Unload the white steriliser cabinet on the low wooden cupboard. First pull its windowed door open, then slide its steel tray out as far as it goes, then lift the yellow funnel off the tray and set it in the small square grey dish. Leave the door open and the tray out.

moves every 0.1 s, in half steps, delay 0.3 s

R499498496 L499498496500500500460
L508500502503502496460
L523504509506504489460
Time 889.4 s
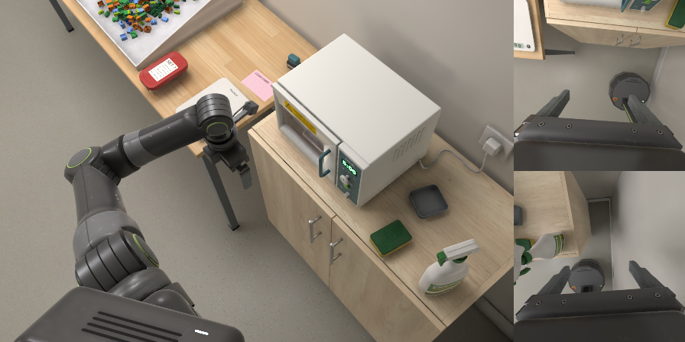C560 R609755302500600500562500422110e561727253 L455752393500600500562500422110e387717373

L545512517512508480500
L568518528519512469460
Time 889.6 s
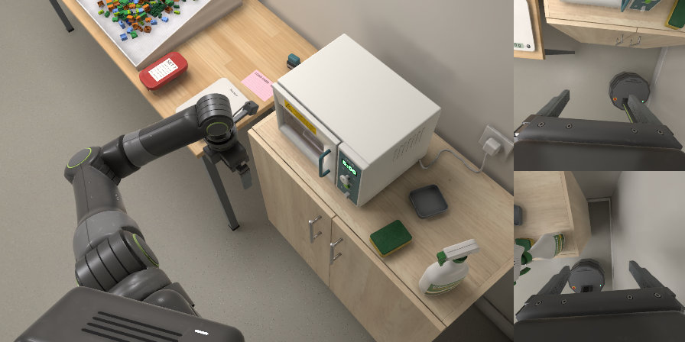C560 R609755302500600500562500422110e561727253 L456752393501600501561500421110e388717373

L588522537523516460460
L603526544528518453466
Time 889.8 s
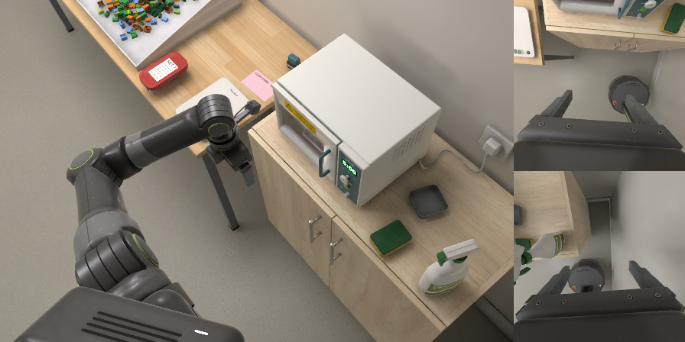C560 R609755302500600500562500422110e561727253 L459753395505600503560500420093e388718373

L604524542528518453500
L590520537525518458500
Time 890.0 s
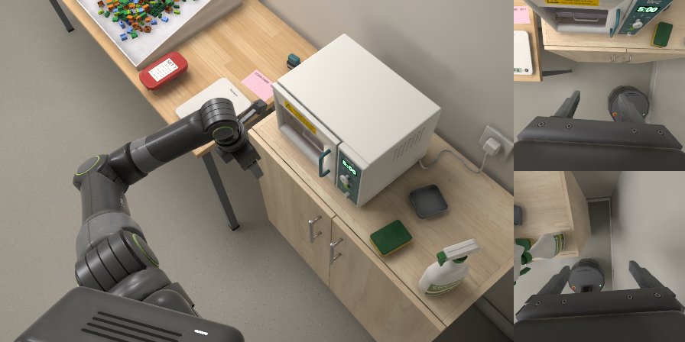C560 R609755302500600500562500422110e561727253 L470756400523597512554498416057e392724370

L570514529521514466500
L547508518515508475500
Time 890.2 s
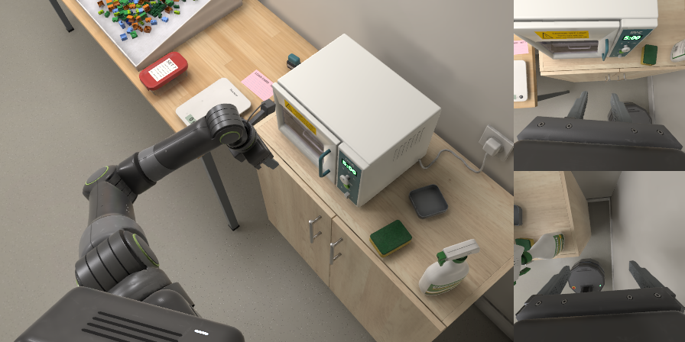C560 R609755302500600500562500422110e561727253 L480758404537591518549498413038e393728368

L527504510509504486500
hold
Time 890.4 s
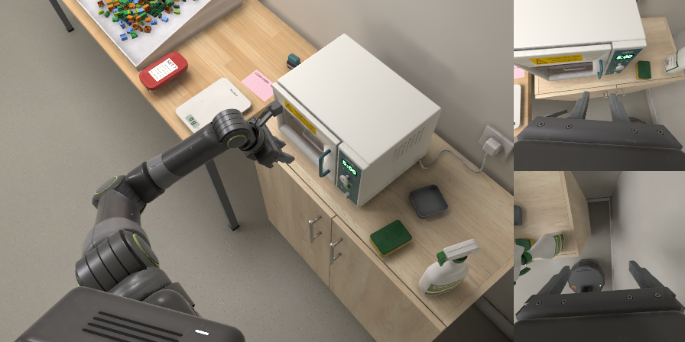C560 R609755302500600500562500422110e561727253 L491761409553581523542499409038e398735364

hold
hold
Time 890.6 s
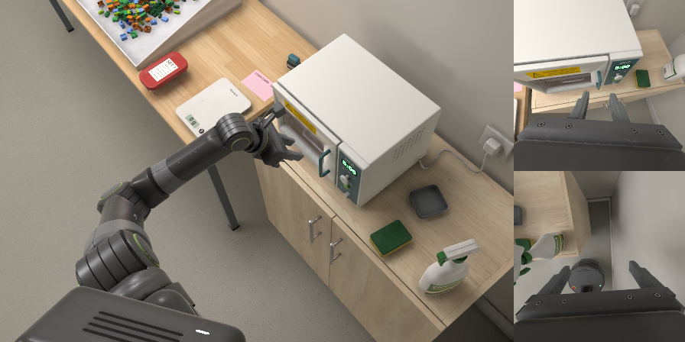C560 R609755302500600500562500422110e561727253 L494762410558577525540499408038e399737362

hold
hold
L499496494
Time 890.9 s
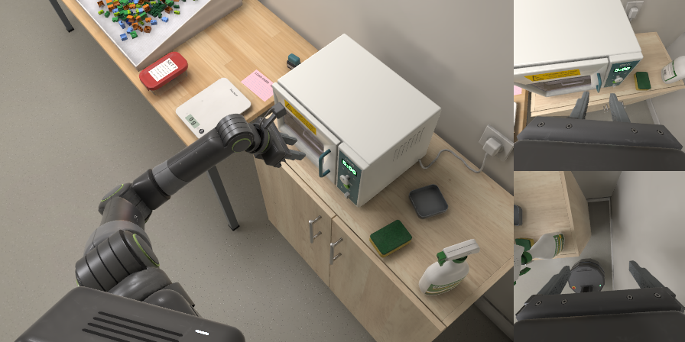C560 R609755302500600500562500422110e561727253 L494762410559577526540500408038e399737362

hold
hold
hold
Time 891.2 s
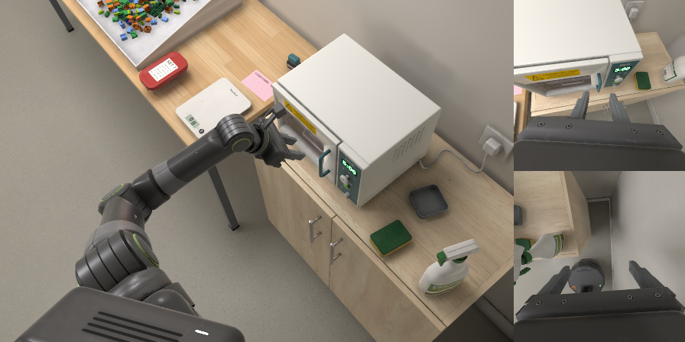C560 R609755302500600500562500422110e561727253 L494762410559577526540500408038e399737362

R498504498 L499502496
R498514498e501510504 L499512496e508518502
R499528496e504526503 L498526498e508532502
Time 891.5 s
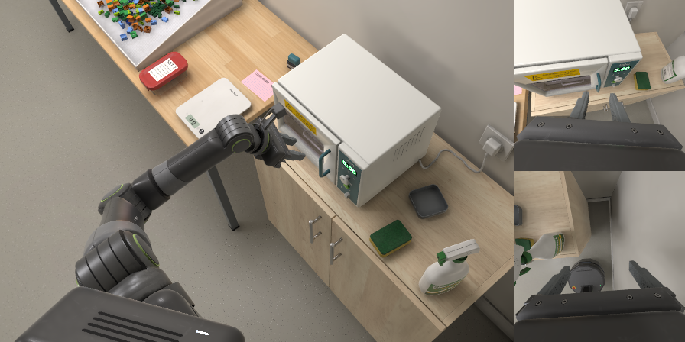C560 R609755302500600500562500422110e561727253 L494762410559577526540500408038e399737362

R501540496e502536502 L500538498e508542502
R500548498e500538502 L500546498e509548496
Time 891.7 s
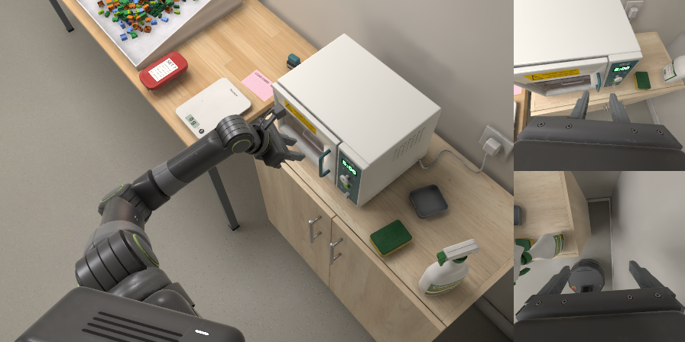C560 R609756302500600500562500422110e561728253 L494763410559577526540500408038e399739362

R498548498e500538502 L501546496e509548496
R499540496e502536502 L499540496e508544500
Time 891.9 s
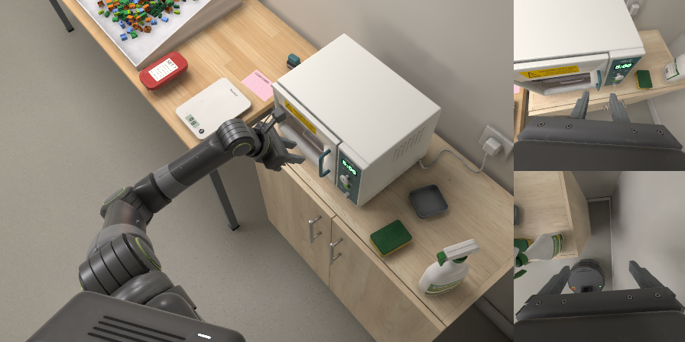C560 R609761302500600500562500422110e561733253 L494768410559577525540500408038e399743362

R499536496e504536503 L498536498e506542501
R499538496e502536502 L498538498e508544502
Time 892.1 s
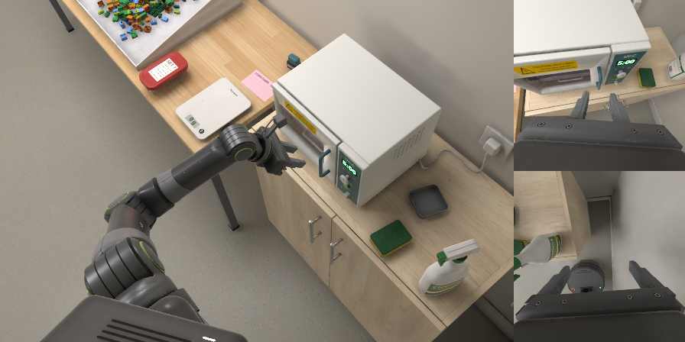C560 R609766302500600500562500422110e561735253 L494772410559577525540500408038e399746361

R498538498e502536502 L500536498e508542502
R498538498e501534504 L500536498e508542502
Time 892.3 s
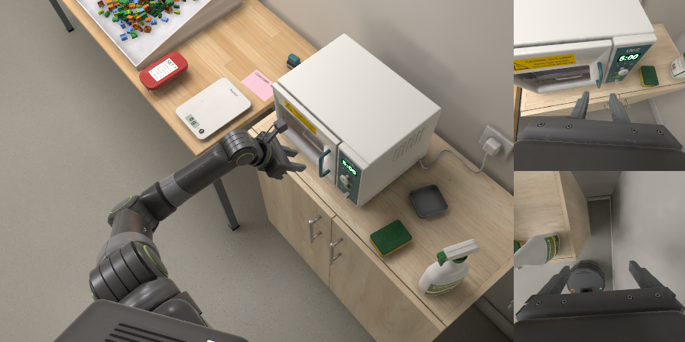C560 R609771302500600500562500422110e561742252 L494778410559577525540500408038e399753361

R500536498e504534503 L499536496e506542501
R501538496e504536503 L499538496e506544501
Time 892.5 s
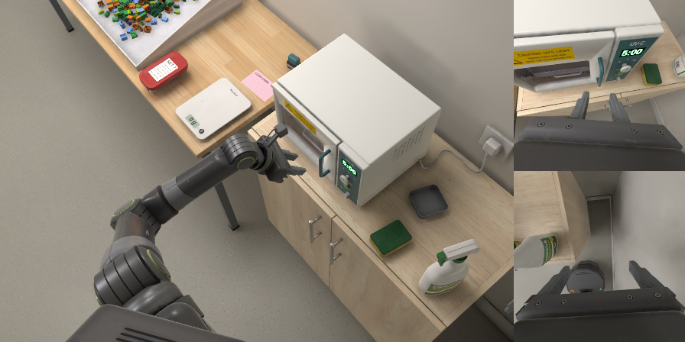C560 R609776302500600500562500422110e561747252 L494782410559577525540500408038e399757361

R499536496e504536503 L498534498e507542504
R499528496e504532503 L500526498e507536507
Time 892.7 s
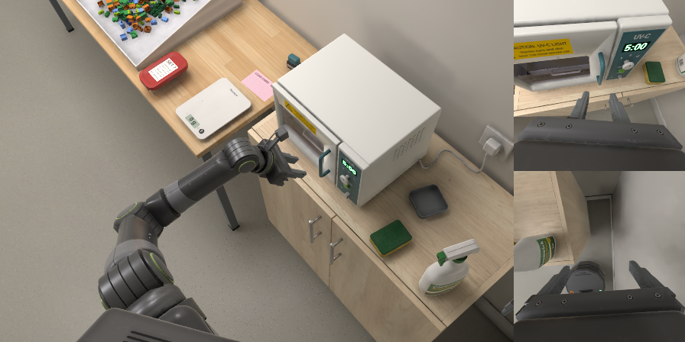C560 R609780302500600500562500422110e561751253 L494787410559577525540500408038e399762361

R498512498e503516505 L500512498e507522506
hold
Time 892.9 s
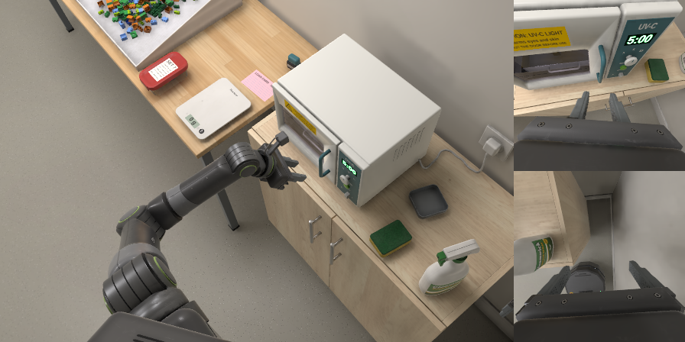C560 R609784302500600500562500422110e561753253 L494790410559577525540500408038e399764361

hold
R499500496
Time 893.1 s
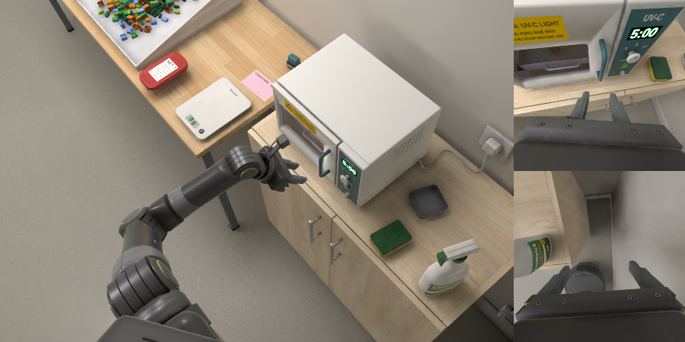C560 R609786302500600500562500422110e561758253 L494793410559577525540500408038e399769362

hold
hold
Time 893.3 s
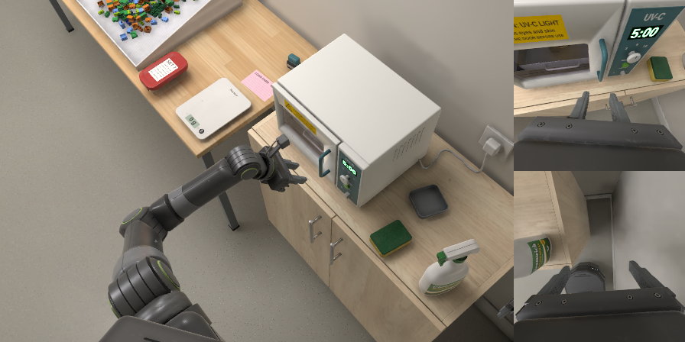C560 R609786302500600500562500422110e562758253 L494793410559577525540500408038e399769362

L504500499
L514504503
L529510508
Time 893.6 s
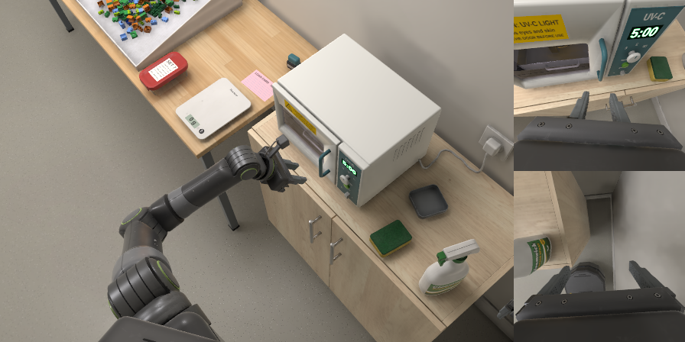C560 R609786302500600500562500422110e561758253 L494793410559577526540500408038e399769362

L544516513
L554518515
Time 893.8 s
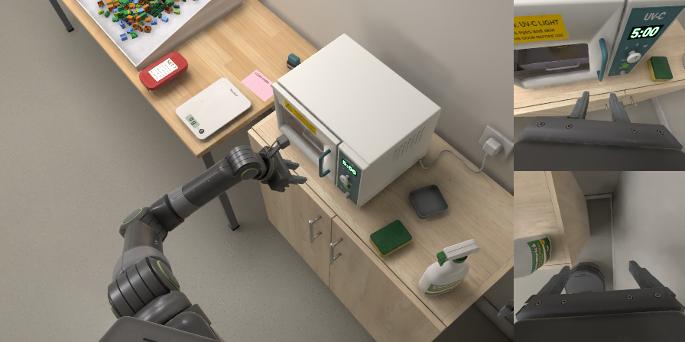C560 R609786302500600500562500422110e561758253 L495793410559577526540500408038e401770362

L554518515
L544516513502502500500
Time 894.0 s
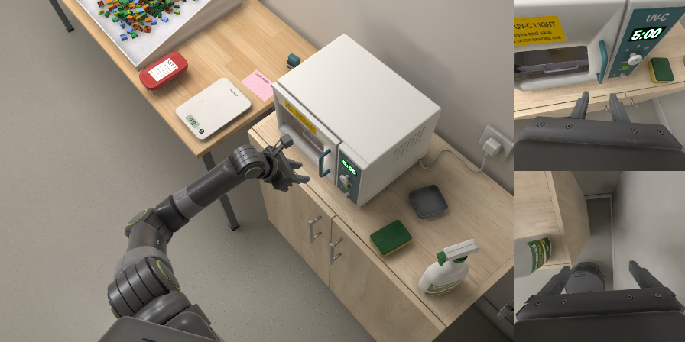C560 R609786302500600500562500422110e561758253 L499795412559577525540500408038e407772361

L529510508
L516504503
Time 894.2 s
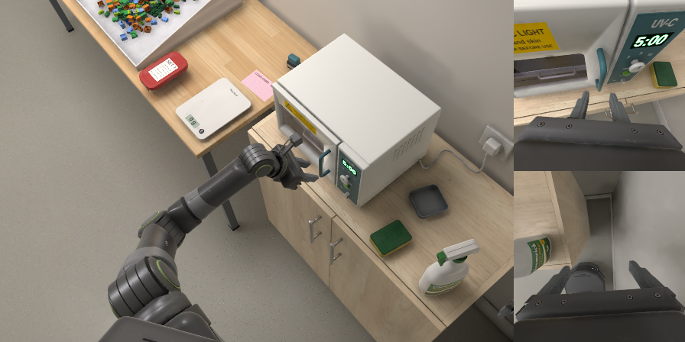C560 R609786302500600500562500422110e561758253 L505797414559577525540500408038e415774361

hold
hold
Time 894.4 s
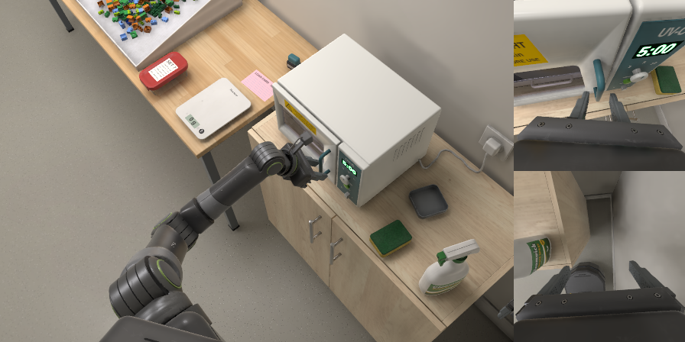C560 R609786302500600500562500422110e561758253 L509799415559577525539500408038e418775361

L498498498500498500463
hold
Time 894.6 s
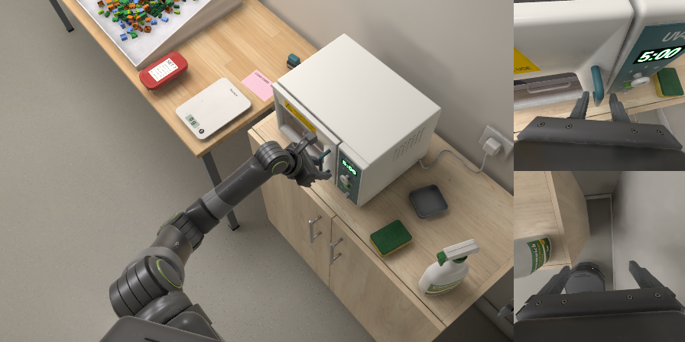C560 R609786302500600500562500422110e561758253 L511800416559577525539500408038e420775361

L500498498500500500500
hold
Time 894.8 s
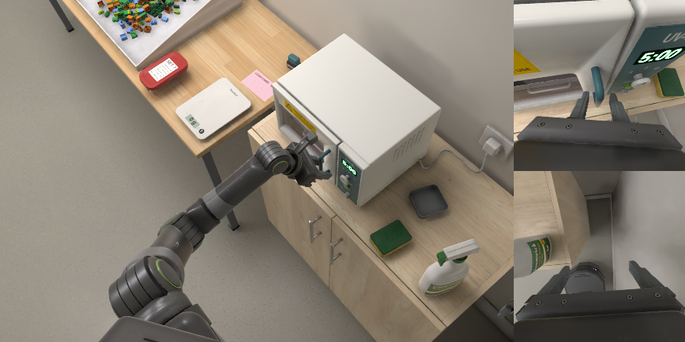C560 R609786302500600500562500422110e561758253 L511800416558577526540500408038e420775361

hold
hold
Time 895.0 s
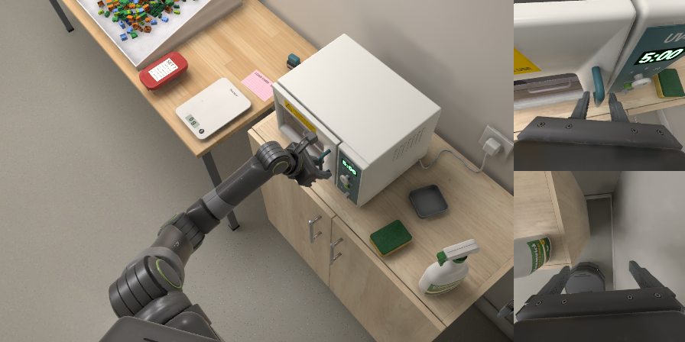C560 R609786302500600500562500422110e561758253 L511800416558577526540500408021e421775361

L497498493
L494498491
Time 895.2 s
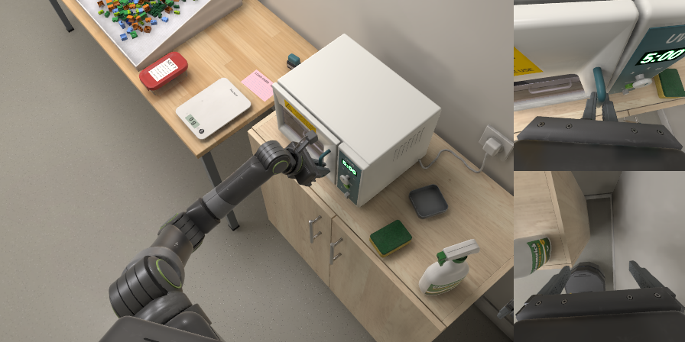C560 R609786302500600500562500422110e561758253 L511800416558577526540500408010e420775361

L486498487
L470498477500502500500
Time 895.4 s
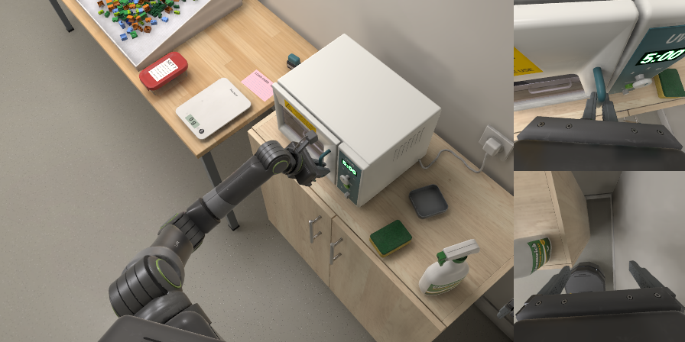C560 R609786302500600500562500422110e561758253 L511800416558577526540500408010e420775361

L449498469500502500500
L433498468500502500500
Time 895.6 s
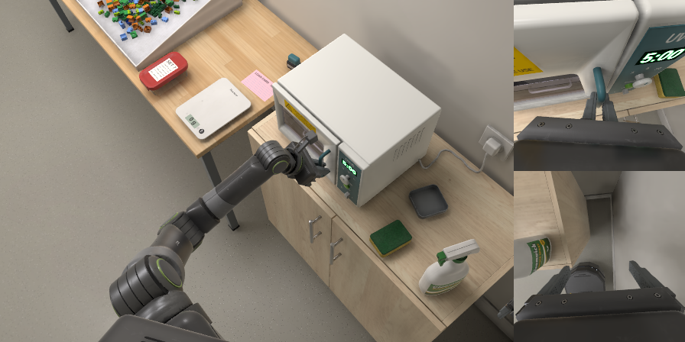C560 R609787302500600500562500422110e561758253 L510800416559577525539500408010e419775361

L421498469500504500500
R500500498 L409498475500504500500
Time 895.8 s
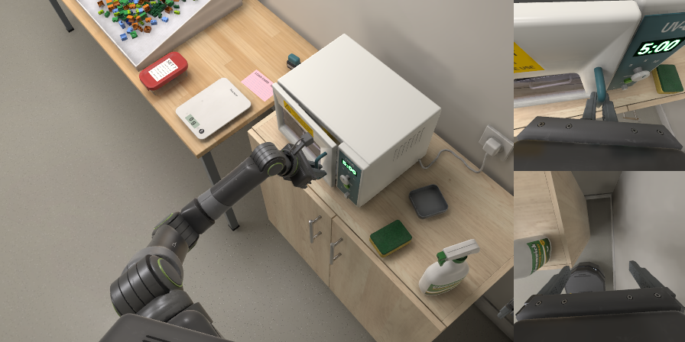C560 R609786302500600500562500422110e561758252 L507800414559577525538500408010e417775360

L402498482500504500500
L398498491500504500500
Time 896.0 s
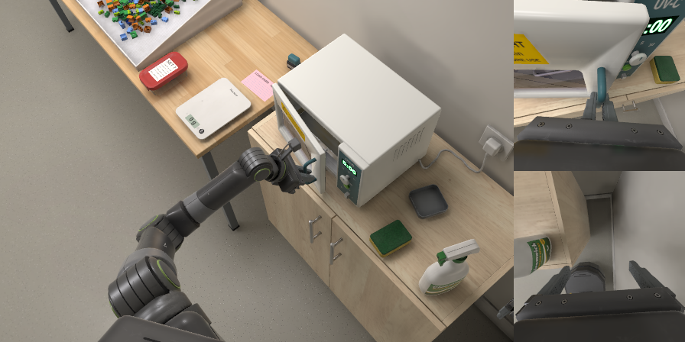C560 R609786302500600500562500422110e561758252 L499800411559577524537501407010e408774359

L396498499500504502500
L398498510498504502500
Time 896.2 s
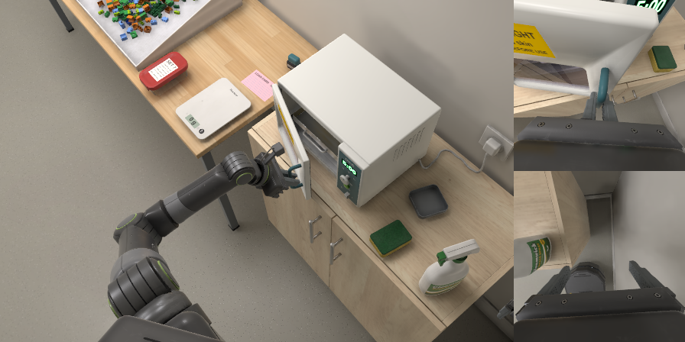C560 R609786302500600500562500422110e561758253 L488800408560577523535501406010e395770359

L400498520498504502500
L402498529498504502500
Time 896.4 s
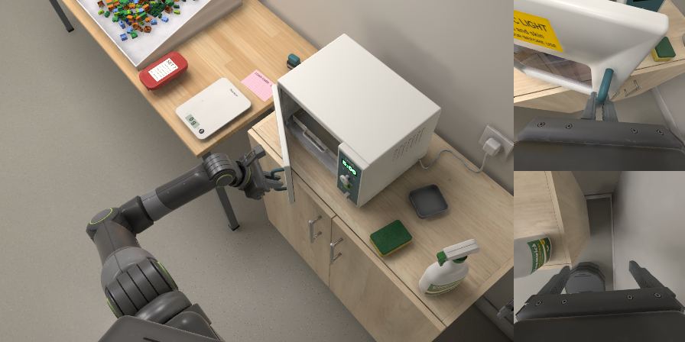C560 R609786302500600500562500422110e561758253 L474800408561576521532501405010e377756359

L404498538498504502500
L410498549
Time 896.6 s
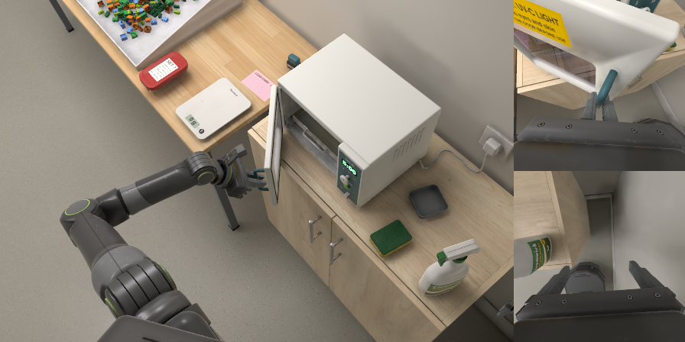C560 R609786302500600500562500422110e561758253 L466800409562576520530501405010e372750360

L415498556497502504500
L421498565498504502500
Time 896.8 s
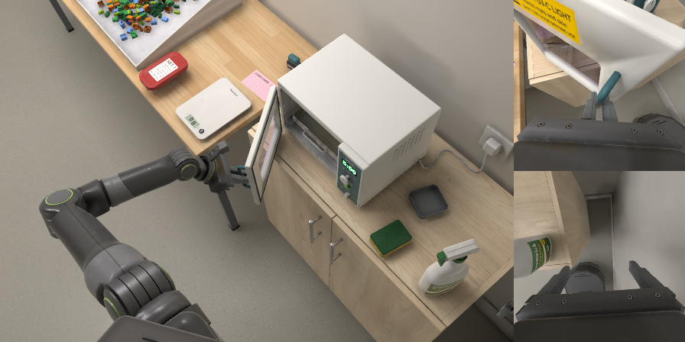C560 R609786302500600500562500422110e562758253 L452800414562576519527501404010e363733361

L428498571498504502500
L437498579498504502500
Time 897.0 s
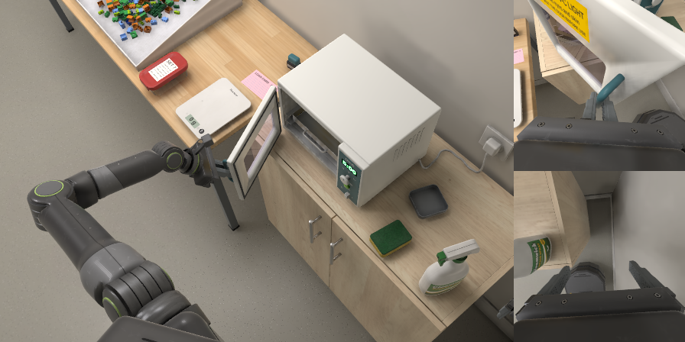C560 R609786302500600500562500422110e562758253 L445800419562576518527501404010e362730362

L445498581498504502500
L458498575498504500500
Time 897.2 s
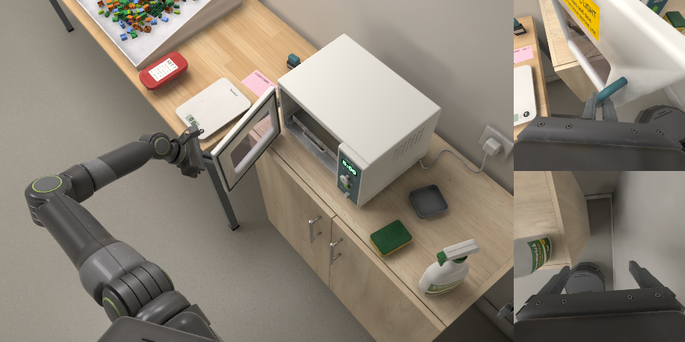C560 R609786302500600500562500422110e562758253 L434800429562577516524501403010e363727364

L471498563498502500515
L483498545
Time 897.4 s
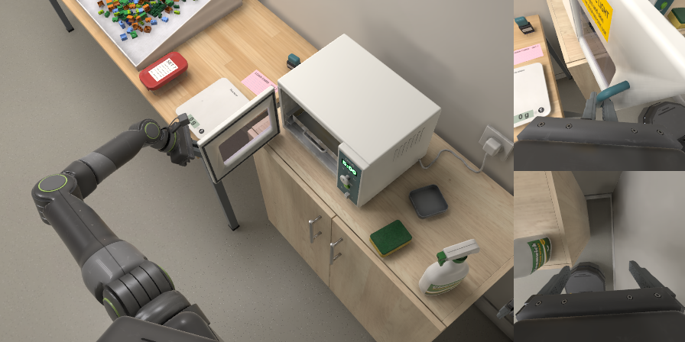C560 R609786302500600500562500422110e562758253 L428800438562577515521501402010e367731366

L488498526498500502500
L494498509
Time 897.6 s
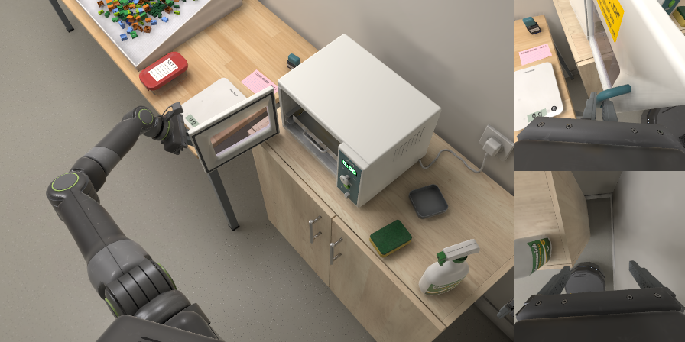C560 R609786302500600500562500422110e562758253 L424800446563577514520501402010e373735370

R499498496
hold
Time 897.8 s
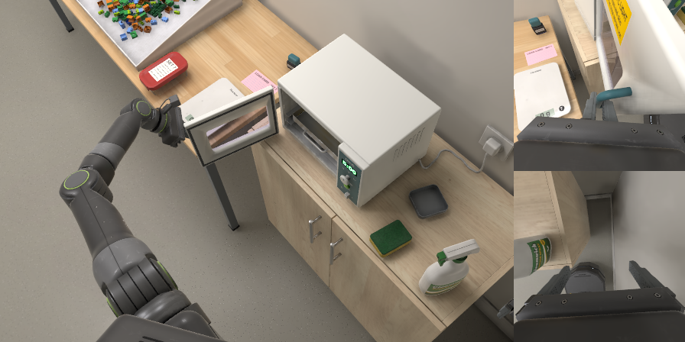C560 R609786302500600500562500422110e562758253 L423800449563577514520501402015e375736371

hold
L501498496
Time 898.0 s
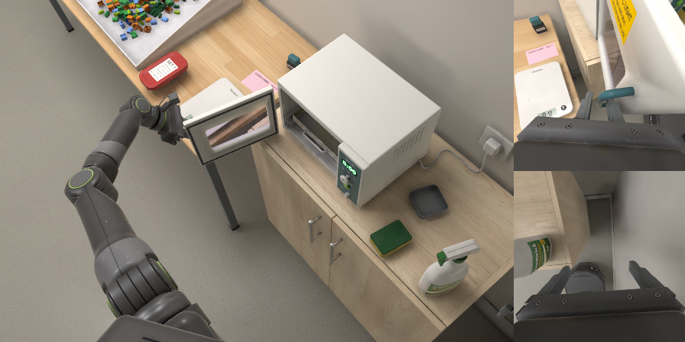C560 R609786302500600500562500422110e562758253 L422800450563577513520500402025e378737373

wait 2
L497496495
L487496493
L471498490
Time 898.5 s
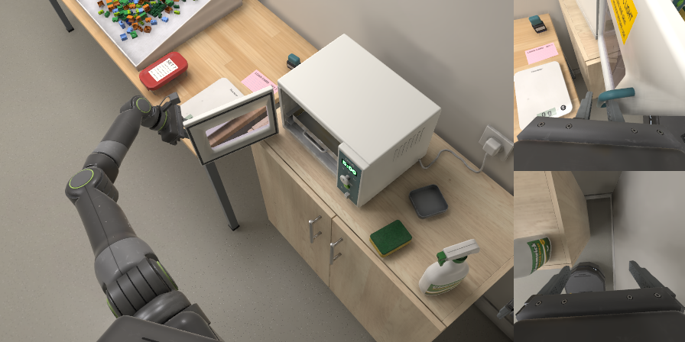C560 R609786302500600500562500422110e562758253 L423800450562577513520500402025e378738373

L453502482504498501500
L442506474508498500500
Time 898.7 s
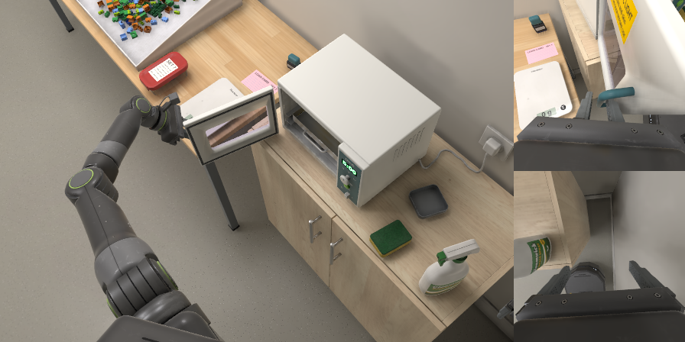C560 R609786302500600500562500422110e562758253 L422800450562577513520500402025e378737373

L448510453511496498500
L465514432511496498500
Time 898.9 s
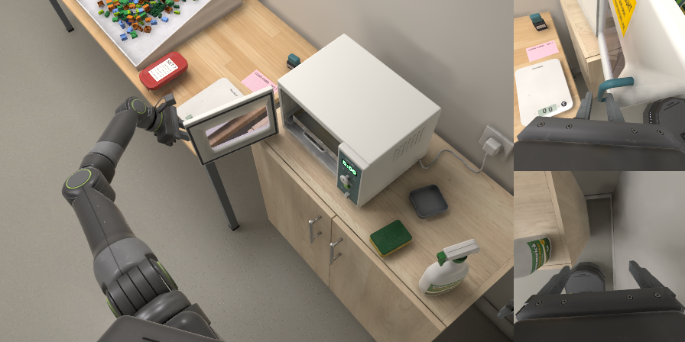C560 R609786302500600500562500422110e562758253 L418800449562577513520501402025e377737372

L497514414511498494500
L530510406514502493500
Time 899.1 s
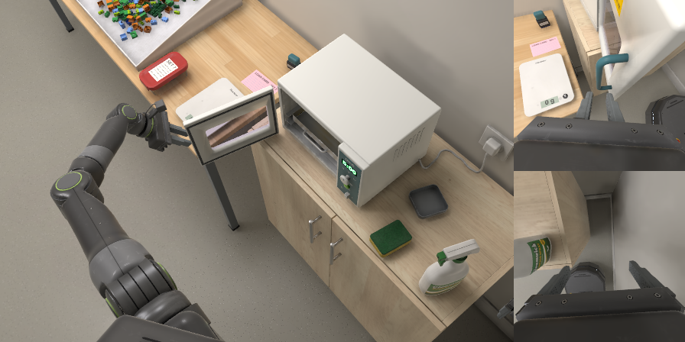C560 R609786302500600500562500422110e562758253 L412801446562576517521504402025e372734369

L559510422522510494500
L582510449531516498500
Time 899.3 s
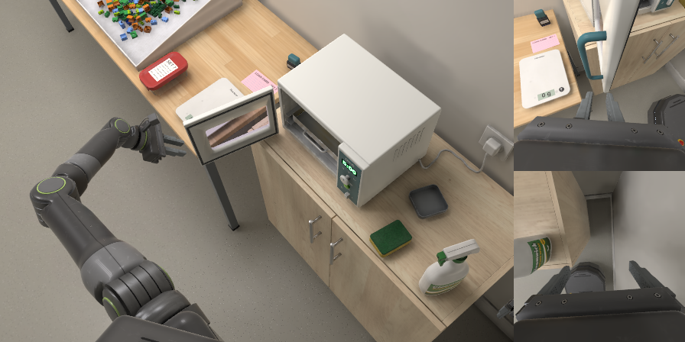C560 R609786302500600500562500422110e562758253 L410804435564574522523509403025e360726361

L602512478540522502500
L618510500548526504500
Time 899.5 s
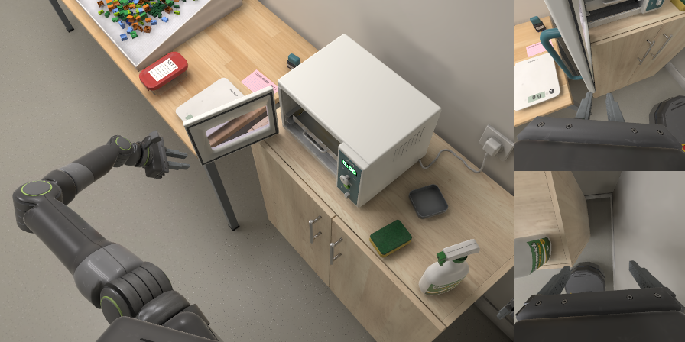C560 R609786302500600500562500422110e562758253 L416805426566571525520516403025e357723357

L627508510552526505500
L627506510554526507500
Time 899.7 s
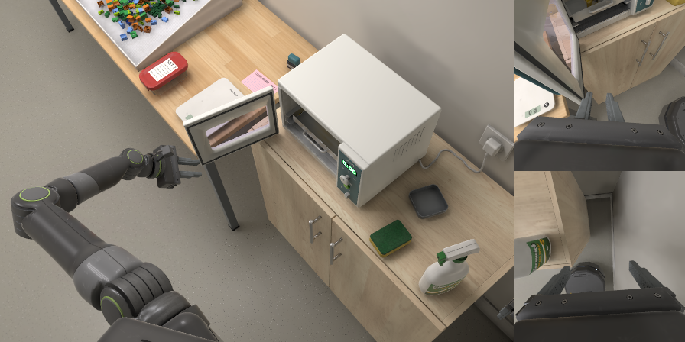C560 R609786302500600500562500422110e562758253 L427807424567567530512531406025e357729355

L627504510555526509500
L624502513553524511500
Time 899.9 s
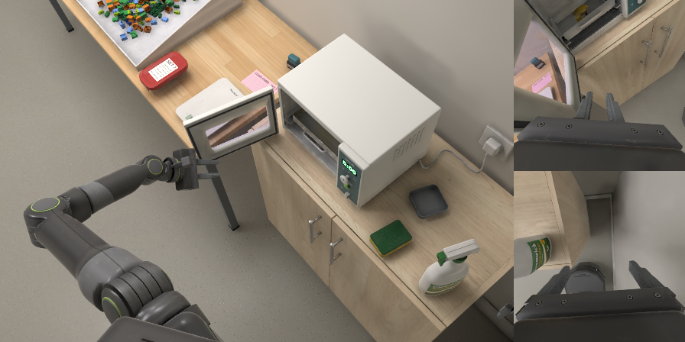C560 R609786302500600500562500422110e562758253 L438808425569563535504545411025e359735355

L622498521551518512500
L619494526548514516500
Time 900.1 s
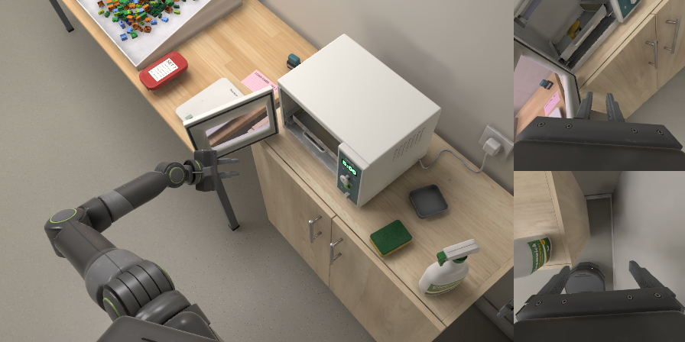C560 R609786302500600500562500422110e562758253 L456809427572556542492566425025e369754353

L616488530545508517500
L609484535543504517500
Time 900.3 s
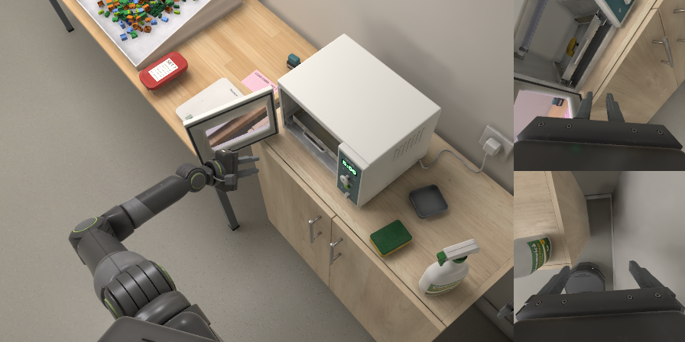C560 R609786302500600500562500422110e562758253 L467809429573551545486576437025e374760353

L595488534534504513500
L579496531525502509500
